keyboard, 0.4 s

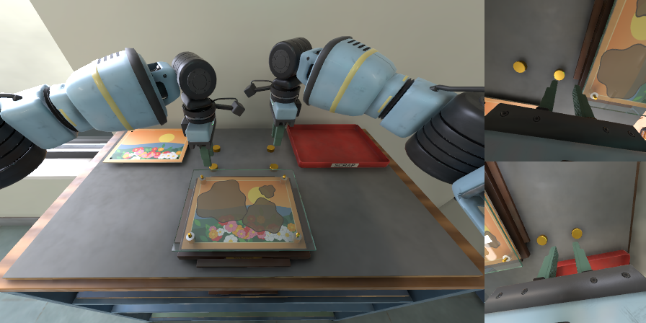R 102 308 421, -1 100 1, -1 -1 100, 30. L -92 320 349, 0 100 0, -1 0 -100, 30. Base. Head 0 44. Camera 395, 0 69 72, 100 0 0

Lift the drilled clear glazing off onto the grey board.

R> d18 r9 s80 j2 L> a19 r19 s53 l2
